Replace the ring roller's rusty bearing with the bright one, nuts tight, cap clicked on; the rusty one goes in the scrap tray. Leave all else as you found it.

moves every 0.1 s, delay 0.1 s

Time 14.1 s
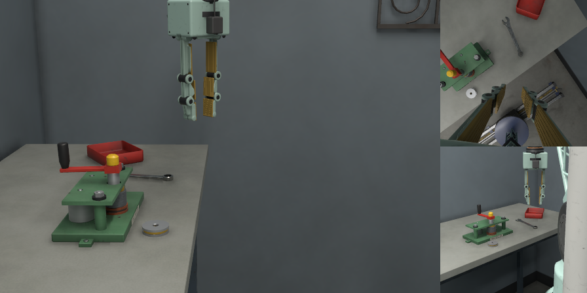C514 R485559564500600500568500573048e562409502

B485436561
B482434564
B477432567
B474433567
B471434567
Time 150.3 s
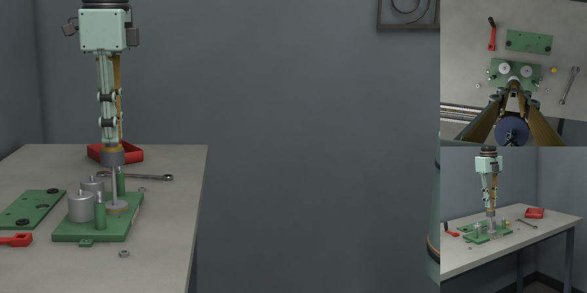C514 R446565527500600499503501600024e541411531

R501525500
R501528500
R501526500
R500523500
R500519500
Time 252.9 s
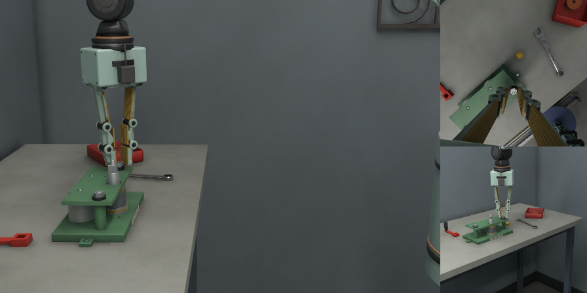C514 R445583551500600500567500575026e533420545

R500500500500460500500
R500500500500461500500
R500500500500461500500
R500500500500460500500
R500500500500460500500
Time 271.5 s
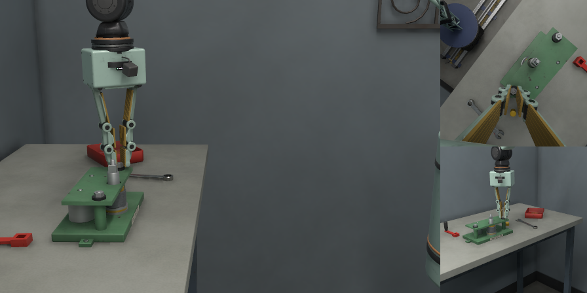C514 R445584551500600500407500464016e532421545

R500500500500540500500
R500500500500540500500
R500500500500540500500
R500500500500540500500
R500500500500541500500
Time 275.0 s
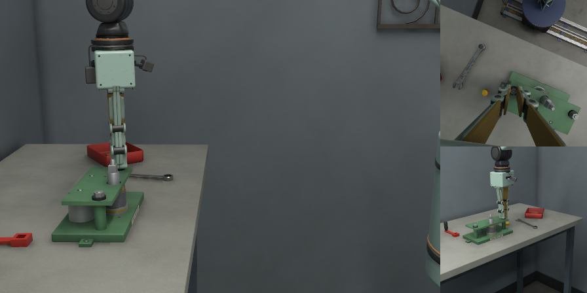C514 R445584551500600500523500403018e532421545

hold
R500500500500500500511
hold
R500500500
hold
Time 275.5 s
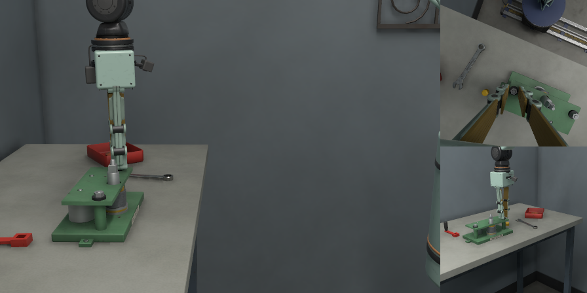C514 R445584551500600500523500403029e532421545

R500498500
R500492500
R500484501500499500509
R500475504500493500500
R500474509500485500500
R500487515500476500500
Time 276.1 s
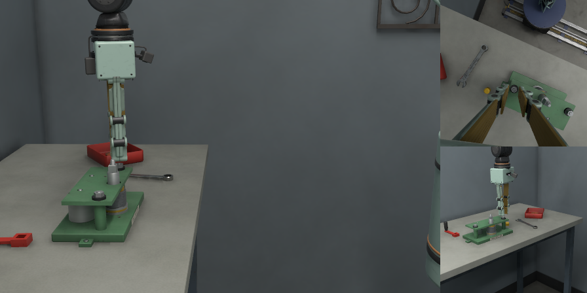C514 R445576552500600500530500405038e536416546

R500502519500469500500
R500511522500465499500
R500512523500464500500
R499513523500463500500
R500513522500463500500
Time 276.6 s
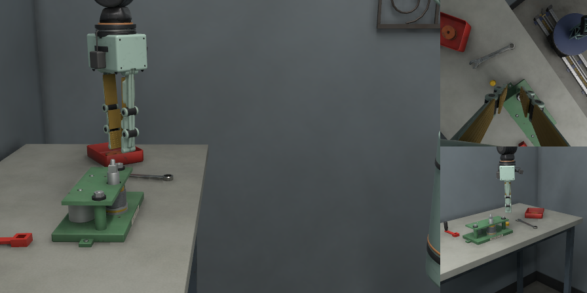C514 R445578563500600500579500439038e535419553

R500513522501463500500
R501513523501463501500
R500512522501463501500
R500513523500464500500
R500513522500464500500
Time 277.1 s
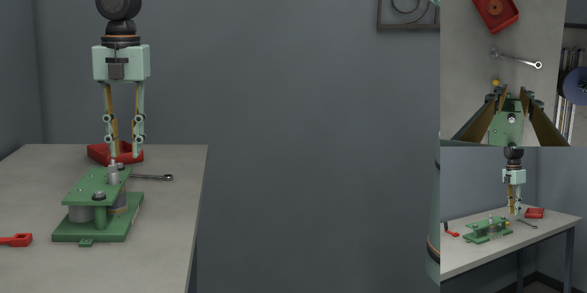C514 R445585576500600500600500505038e532423560

R501513523501463500500
R501511523501463501500
R500512522501463501500
R500513522501463500500
R500513522500464500500
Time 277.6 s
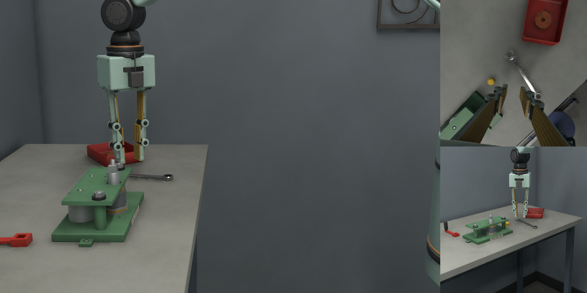C514 R445593589500600500568500573038e530428568

R500512522500464500500
R500511521501468501500
R500508514501477501500
R501504508501487500500
R501501503501494500500
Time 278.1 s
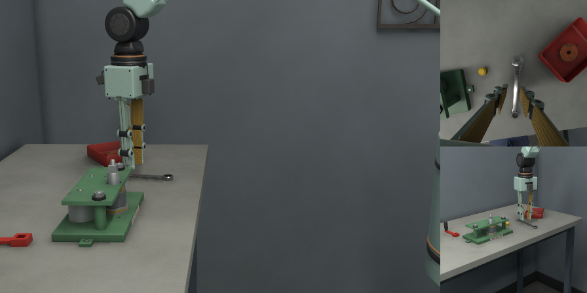C514 R445597598500600499526501597038e528432574

R500501501
hold
hold
R500504501500501500500
R500508501
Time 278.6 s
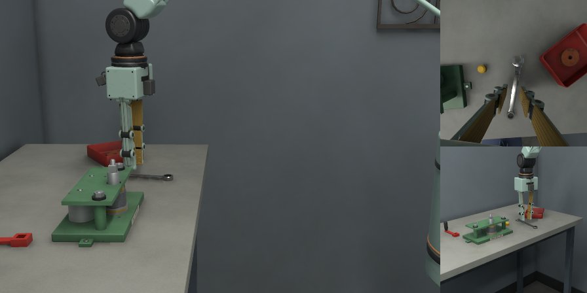C514 R445598598500600500523500597038e528433574

R499514502
R500516502
R500514501
R500509500
R500503500
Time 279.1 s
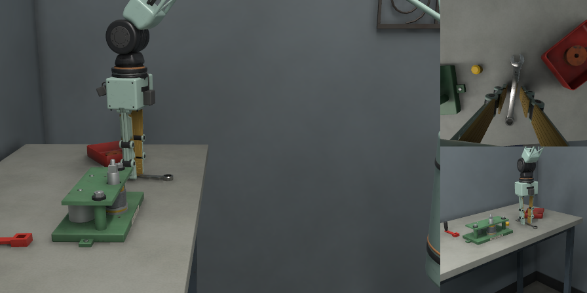C514 R445605599500600500524500597038e525437575

hold
R500500500
R500500500500500500470
hold
hold
hold
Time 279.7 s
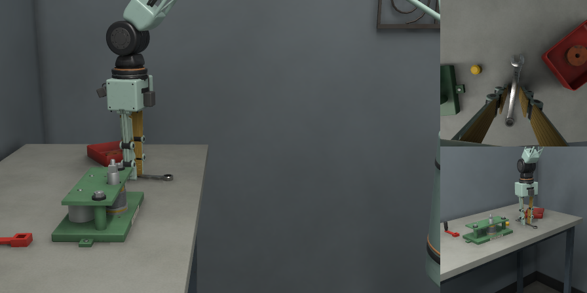C514 R445605599500600500524500597017e525437575

hold
hold
hold
hold
R500492500
R499483499500499500500
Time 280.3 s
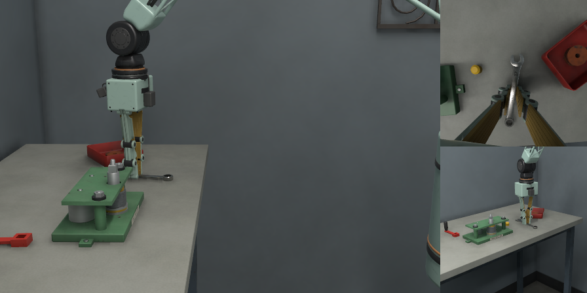C514 R445605599500600500524500597017e525436575

R497470496500492500500
R494464493500482500500
R491470489500470499500
R488480485500462499500
R486488483500458499500
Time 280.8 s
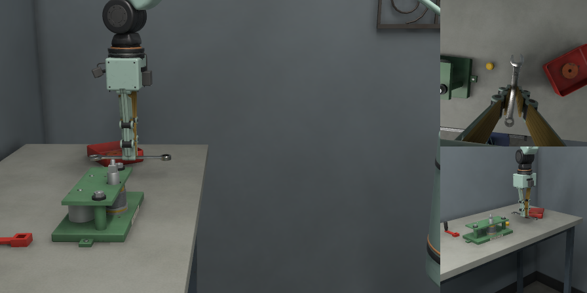C514 R442590595500600500490500599017e529429570

R486487482500457500500
R486487483500456501500
R486488483499456501500
R486487483499457501500
R487488483499457500500
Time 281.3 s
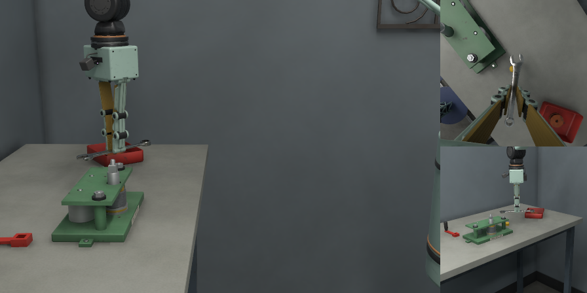C514 R435583586500600500420500560017e528429564

R486487483500456500500
R486487483500456500500
R486487483500457501500
R487488483499457501500
R487488483499458500500
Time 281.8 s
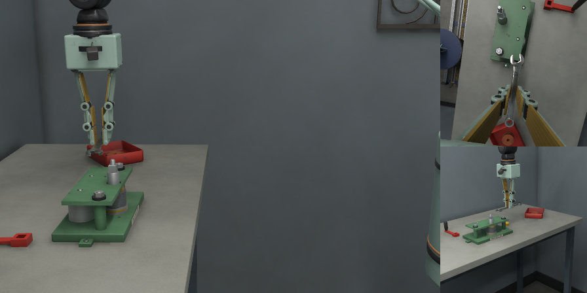C514 R426576576500600500404500474017e526430559

R488492485500461500500
R490506488500468500500
R492520490499475501500
R495525494499486501500
R499519498
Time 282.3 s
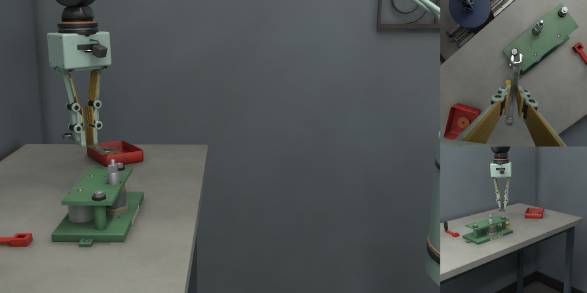C514 R422580570501600500430501428017e521436555

R500510500
hold
R500499501500500500500
hold
R500499500
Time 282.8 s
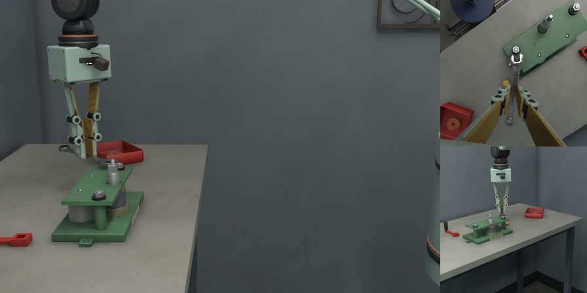C514 R422584570500600500431500428017e521437556

R502499499500501500500
R504499499
R505499499500501500500
R505499499500501500500
R505500498
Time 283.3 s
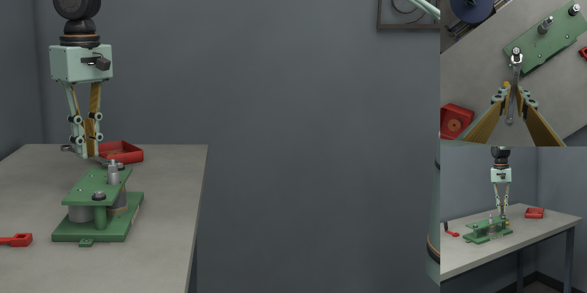C514 R423583569500600500430500429017e522435555

R505500497
R506500497
R506500497
R506500497
R505499498
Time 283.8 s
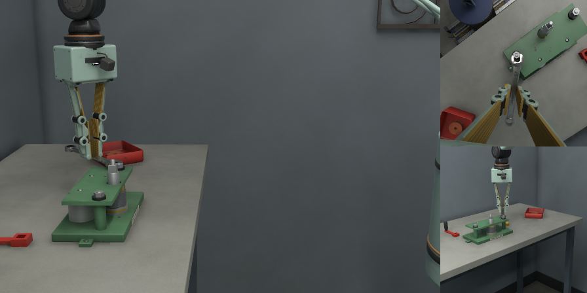C514 R426583568500600500429500429017e523433554

R504499498
R504499498
R503499499
hold
hold
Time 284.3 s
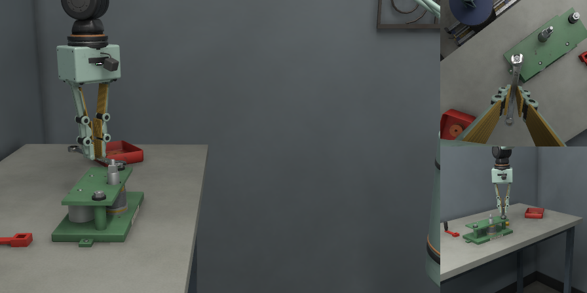C514 R428583567500600500429500429017e524431554

R505500504500507499500
R510500509500515499500
R512499510500518500500
R513499509500518499500
R513499508500518498500
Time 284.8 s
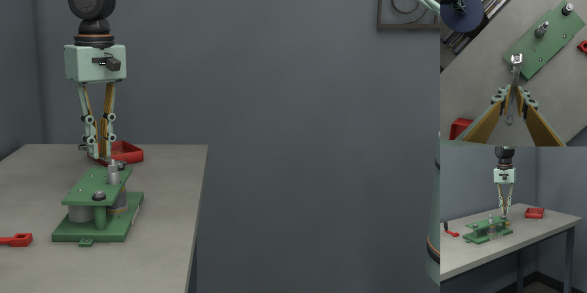C514 R431583570499600500416499446017e527428556

R514500507500518498500
R515499506500519498500
R515500506500519498500
R516500505500519497500
R516500504500519497500
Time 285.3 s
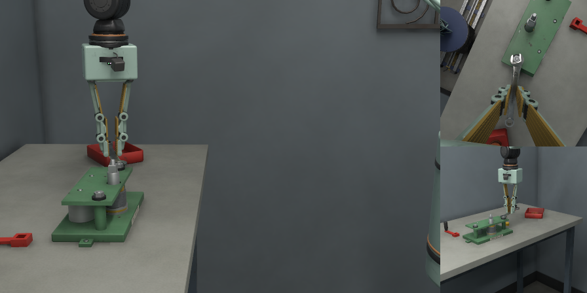C514 R438583573498600500403498476017e531424558

R517499503500520497500
R517499502499520497500
R517500500499519497500
R517500499499520497500
R518499498499520497500
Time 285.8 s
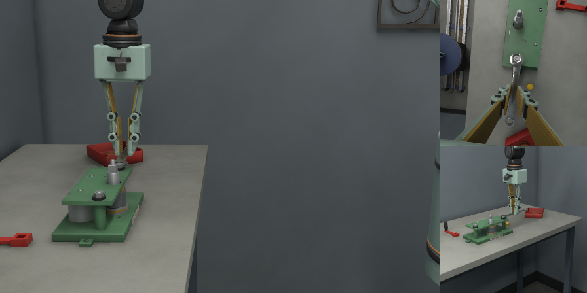C514 R446583574498600501401498510017e535419558

R518499497499520497500
R518499496498520497500
R517500495498520497500
R517500494498521497500
R517499492498521497500
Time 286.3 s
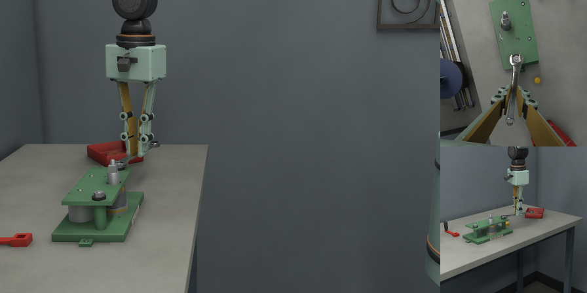C514 R454583572497600502411497545017e539415556

R517500491497521497500
R516500490497521497500
R516500489497522497500
R515499488497522497500
R514499487497522497500
